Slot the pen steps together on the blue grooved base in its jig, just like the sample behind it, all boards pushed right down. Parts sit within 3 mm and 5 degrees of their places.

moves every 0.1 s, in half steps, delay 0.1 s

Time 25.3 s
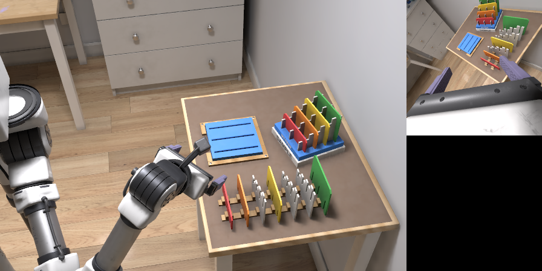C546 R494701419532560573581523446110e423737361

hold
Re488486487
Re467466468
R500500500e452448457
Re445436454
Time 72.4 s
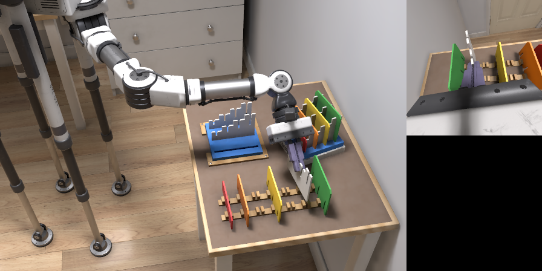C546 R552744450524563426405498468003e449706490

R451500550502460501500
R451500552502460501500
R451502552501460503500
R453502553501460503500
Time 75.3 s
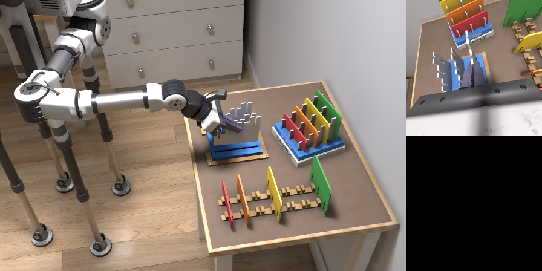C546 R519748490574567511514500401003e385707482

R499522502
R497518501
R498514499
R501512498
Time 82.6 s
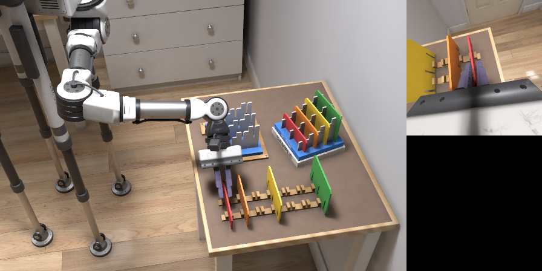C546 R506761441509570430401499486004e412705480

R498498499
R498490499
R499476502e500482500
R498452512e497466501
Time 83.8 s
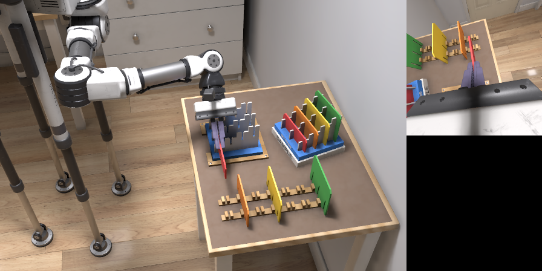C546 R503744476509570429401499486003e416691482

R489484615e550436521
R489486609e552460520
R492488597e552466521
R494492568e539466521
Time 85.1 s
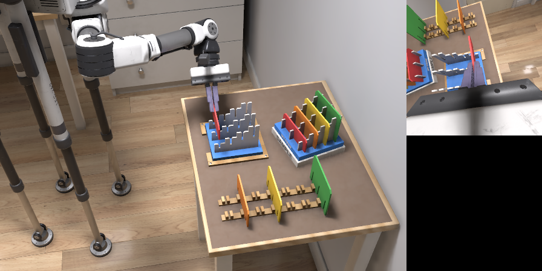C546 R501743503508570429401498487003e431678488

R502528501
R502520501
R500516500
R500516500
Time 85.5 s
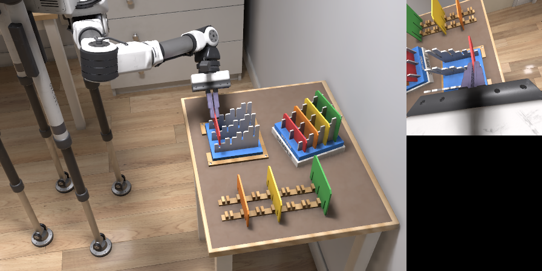C546 R501748503508570429401498487003e432681487

R500524500
R498530499
R497534501
R499532502
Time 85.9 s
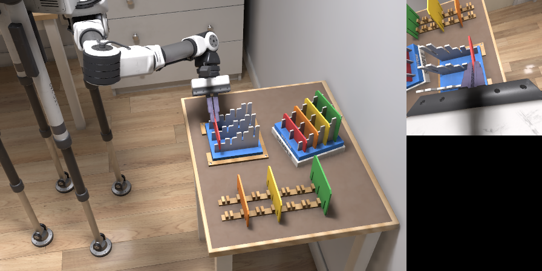C546 R501753503508570429401498487003e434684487

R500526500
R498522499
hold
hold
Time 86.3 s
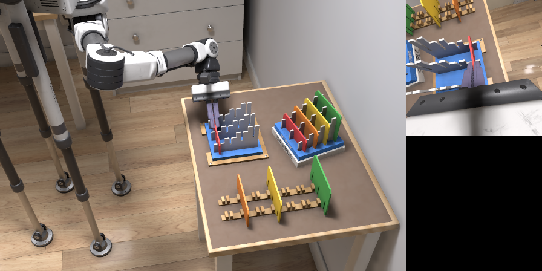C546 R501758503508570429401498486003e435686487

hold
R500502500502500501525
hold
hold
hold
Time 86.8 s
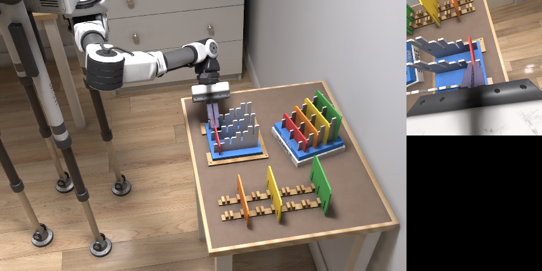C546 R501758503509570429401498486003e435686487

hold
hold
hold
hold
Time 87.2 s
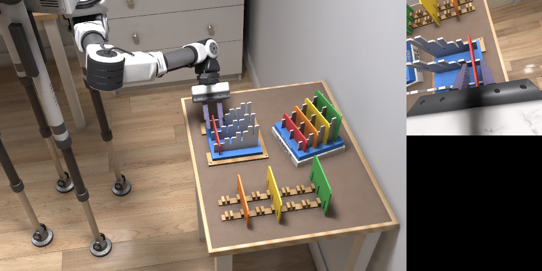C546 R501758503508571430401498486028e435686487

hold
R500498500
R499492502
R499480502
R503468499
R506458489497500501500
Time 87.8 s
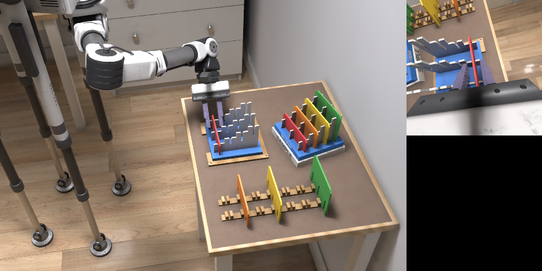C546 R501755503509571430401498486028e434684487

R510454474
R516462452
R519472430
R524488413
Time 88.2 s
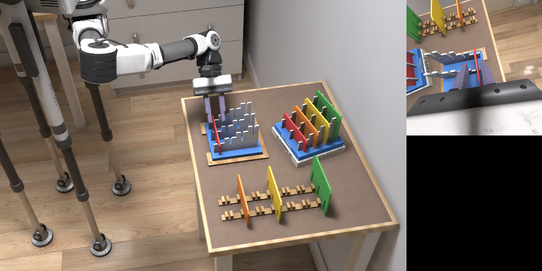C546 R504747497508570429401498486028e429680487

R525500403498500499500
R528508397
R528510395
R529510393
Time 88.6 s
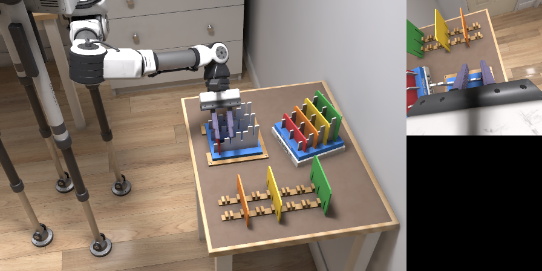C546 R509747476508570429401498487028e424681485

R526512395
R527512399
R524510407498498499500
R520508424
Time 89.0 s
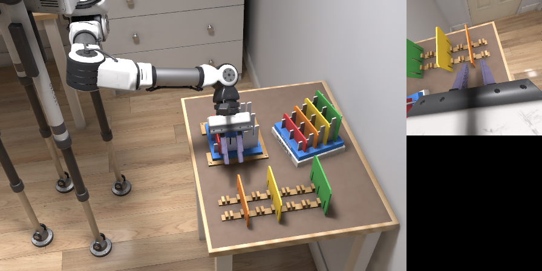C546 R514749455508570429401498487028e423685484

R515506444
R510504467
R506502485
hold
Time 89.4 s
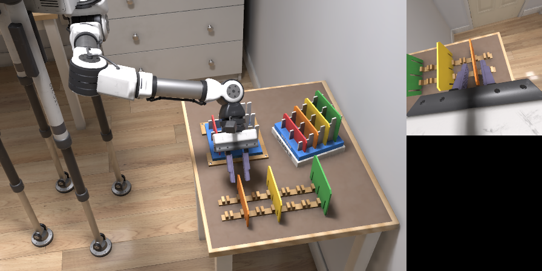C546 R516750444508569428401498486028e424687484

hold
hold
R501508498
R500516494
R501524492498500499500
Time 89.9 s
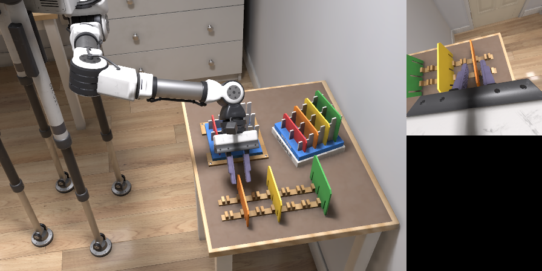C546 R516751444509569428401498486028e424688483

R501524492
R502520494
R501512496
R501506498
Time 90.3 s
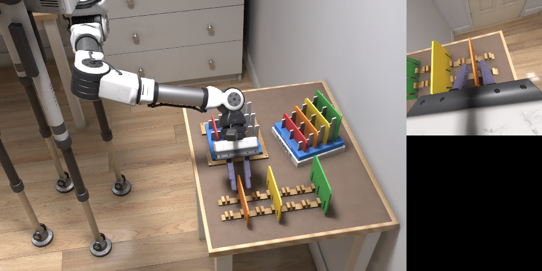C546 R517755442509569428401498486028e425691483

hold
hold
R500500500501500498472
hold
hold
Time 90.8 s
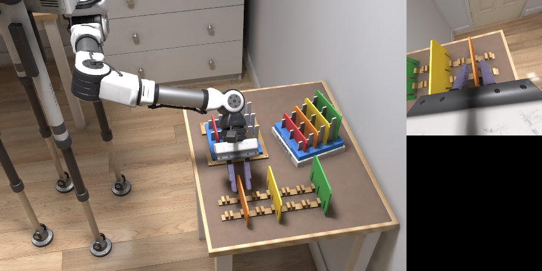C546 R517756442509569428401499486028e425691483

hold
hold
hold
hold
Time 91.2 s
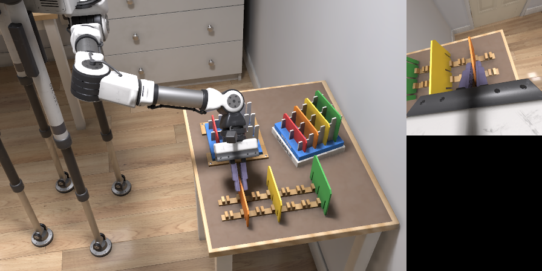C546 R517756442510569428401499486003e425691483

hold
R500494500
R500484500
R498464506
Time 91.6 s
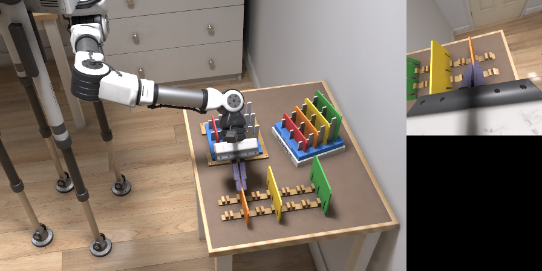C546 R517755442509569428401499486003e425690483

R497442518
R494434545
R491442576499500502500e500452513
R489458598
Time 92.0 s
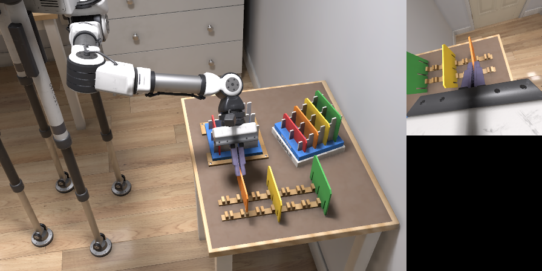C546 R516743451510569428401499486003e423682485

R489468611
R487476615
R487476617
R485476616
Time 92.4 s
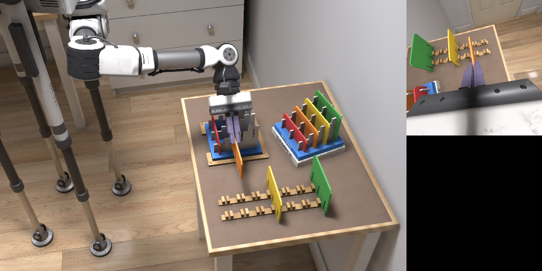C546 R513737474509569428401499486003e425676487

R485474616
R486476612
R488478607
R490484584
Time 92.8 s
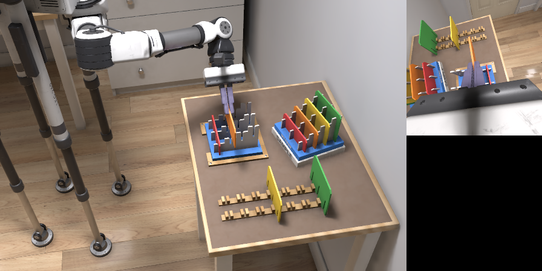C546 R511732497509568428401498486003e432672491

R495490554
R497496525
R499498508
hold
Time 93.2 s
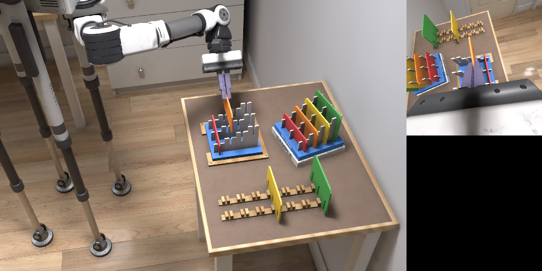C546 R510730504509569428401498486003e436671492

hold
R498512499
R496526499
R498534499
R499534502
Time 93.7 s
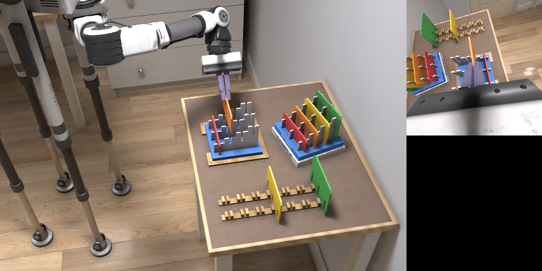C546 R509733504509569428401498486003e436673492

R499528502
R498522499
R500516500
R500516500
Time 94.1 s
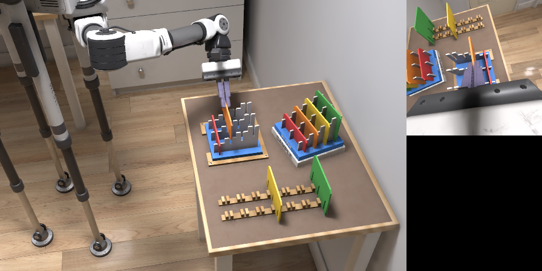C546 R509739504509569428401498486003e438676491

R500524500
R500532500
R499536502
R499536502
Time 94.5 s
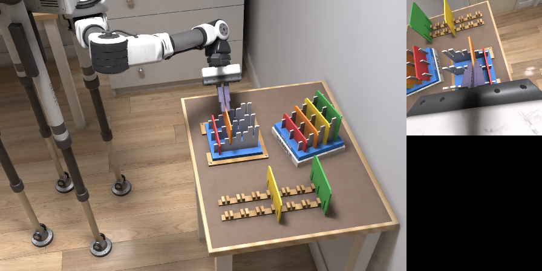C546 R509744504509568428401498486003e439679491

R500536500
R498536499
R498530499
R498520499
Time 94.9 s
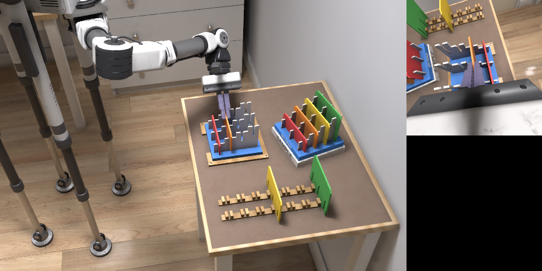C546 R509752504509568428401499486003e441682490

hold
hold
R500500500500500500500
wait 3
R500500500500500500525
hold
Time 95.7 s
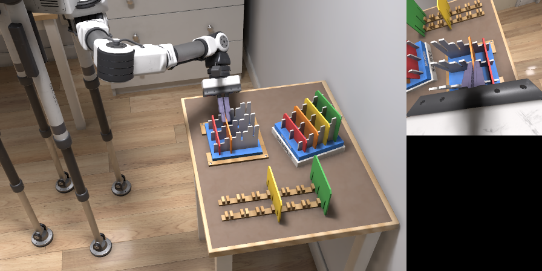C546 R510753504509569428401499486003e441683490

hold
hold
hold
hold
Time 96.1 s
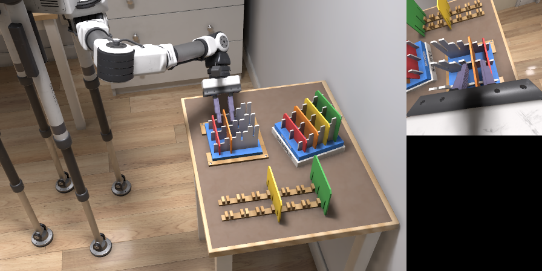C546 R510753504509569428401499486028e441683490

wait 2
R497498501500502500500
R499488502
R501474503
R508462496
R516456487
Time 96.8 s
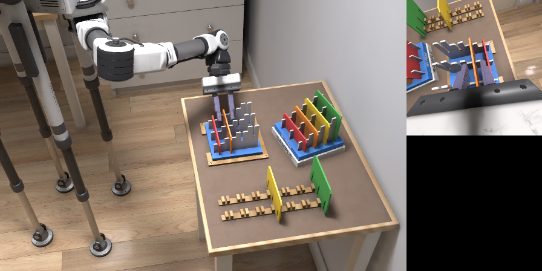C546 R510750505509569428401499487028e441681490

R523458472497500501500
R530462460
R535470447
R536480437498500499500
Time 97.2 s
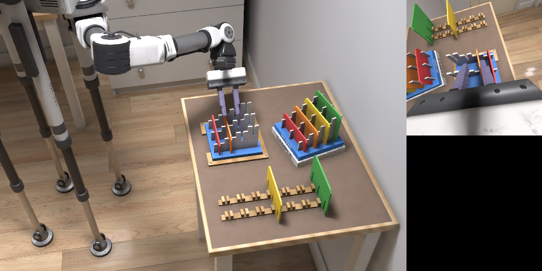C546 R515741498508568427401498487028e439677491

R538492427
R541500419
R542508411498500499500
R542512405
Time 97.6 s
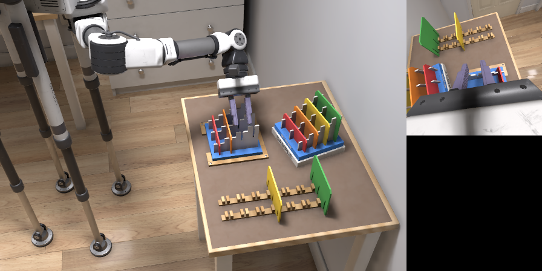C546 R523740483508567427401498487028e438679490

R543516401496498499500
R543518401
R542518405
R538516410
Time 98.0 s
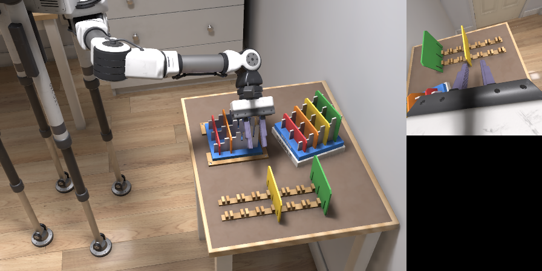C546 R531743462509566426401498487028e440684489

R532514426498500499500
R525512445
R516506468
R506504483
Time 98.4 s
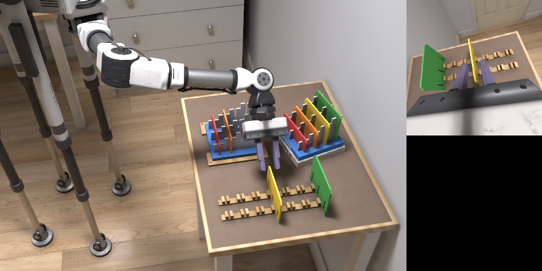C546 R537745448508566425401498487028e444688490

R504500495
hold
hold
hold
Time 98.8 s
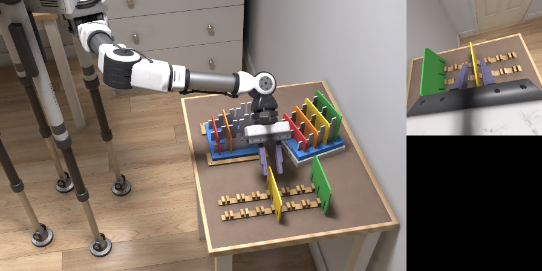C546 R537745447509566425401498487028e444688490

R499508497
R500516496
R500522494
R502522494
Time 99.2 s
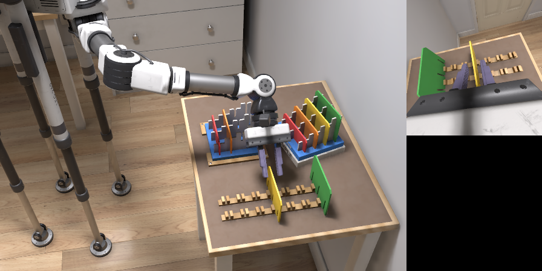C546 R537748446509566425401498487028e444690490

R502518494
R501512496
hold
hold
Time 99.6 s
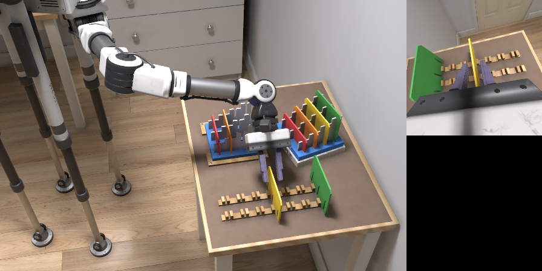C546 R537751445509566425401498487028e445691490

R500500500498500499472
hold
R500500500500500500500
hold
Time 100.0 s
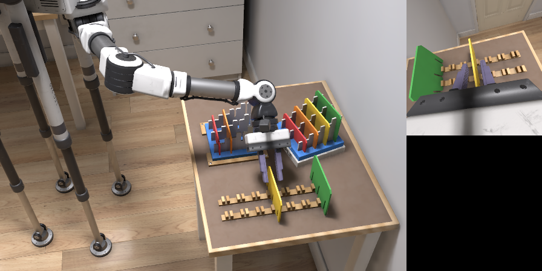C546 R537751445509565425401498487022e445691490

hold
hold
hold
R498496499
R498486499
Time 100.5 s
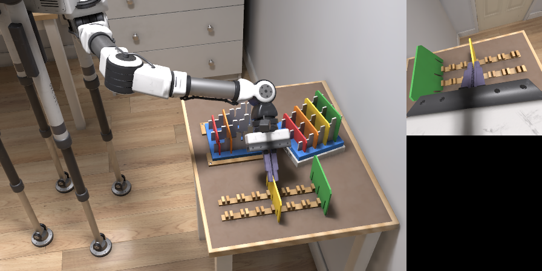C546 R537751445509565425401499487003e445691490

R500464500
R499442504
R494422515
R490412533
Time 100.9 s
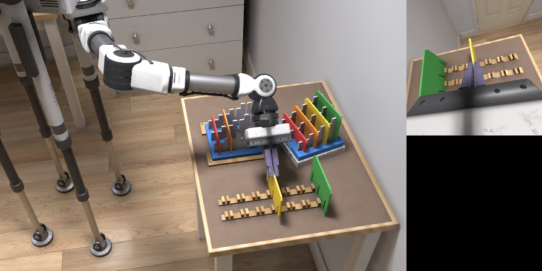C546 R537742446509565425401499487003e443686490

R482414555
R474424576e477458504
R472444588e479478499
R468466591e485486499
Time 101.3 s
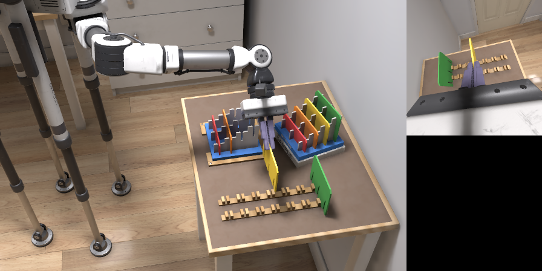C546 R533725458510565425401499486003e439677491

R467486594
R469494595
R469496595
R467496594
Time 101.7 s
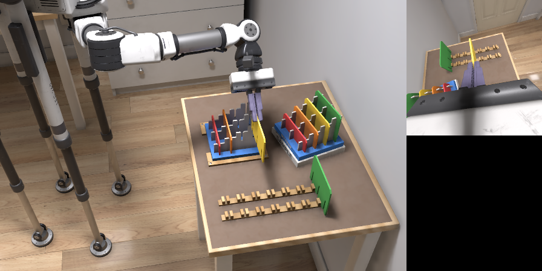C546 R527722478509565425401499486003e438674492

R466496596
R469498595
R473498584500500500500e517480517
R476498570e515476518
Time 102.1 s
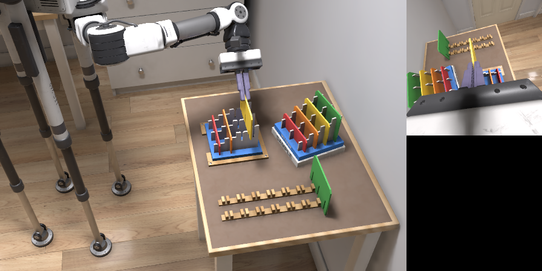C546 R521721497509565425401498486003e440671494

R483500547e512482515
R493500525
R499502508
hold
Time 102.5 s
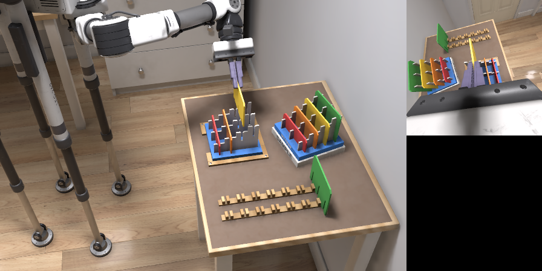C546 R518720505509565425401498486003e442668496

hold
hold
R500512500
R499524502
R499534502
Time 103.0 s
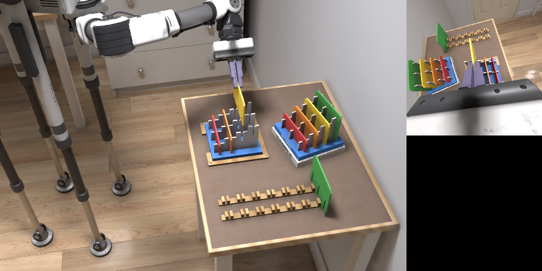C546 R518722506509565425401498487003e442669496

R500532500
R500528500
R499522502
R499516502
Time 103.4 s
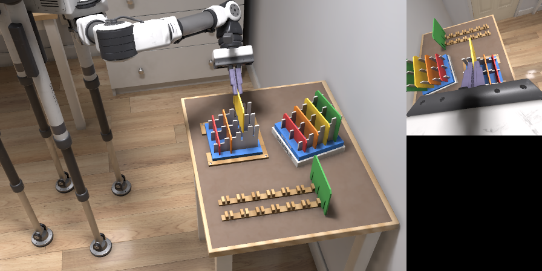C546 R518728506509565425401498486003e444672495

R500516500
R501524498
R500534500
R500538500502500501500
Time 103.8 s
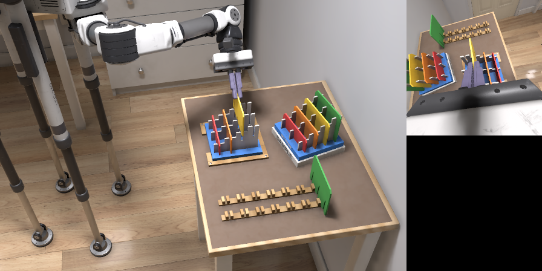C546 R518733506509565425401498486003e445674495

R500538500
R500538500
R499540502
R499538502
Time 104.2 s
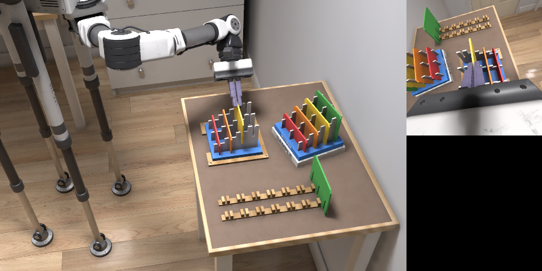C546 R518741506509565425401498486003e447679494

R497538501
R497528501
R497520501
R498510499502500501500
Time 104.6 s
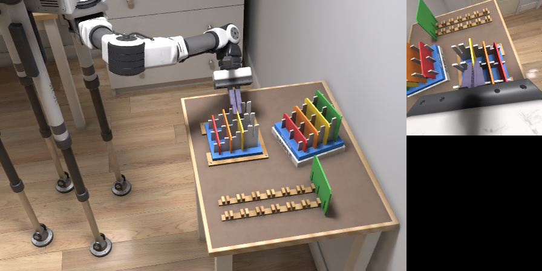C546 R518747506509565425401499486003e448682494

hold
hold
R500500500500500500500
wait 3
R500500500500500500525
hold
hold
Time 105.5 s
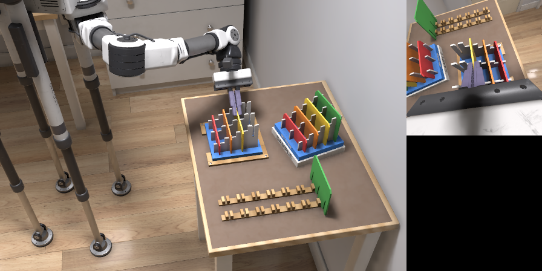C546 R518748506510565425401499486003e448682494

hold
hold
hold
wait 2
R499496502
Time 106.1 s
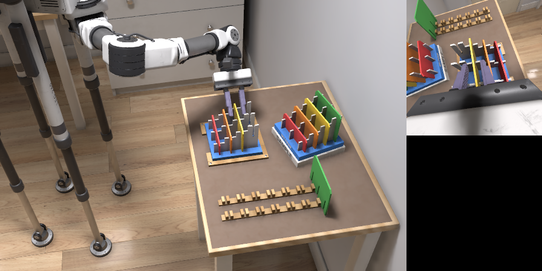C546 R518748506510565425401499486028e448682494

R502484505
R508468507
R522458499
R534454489
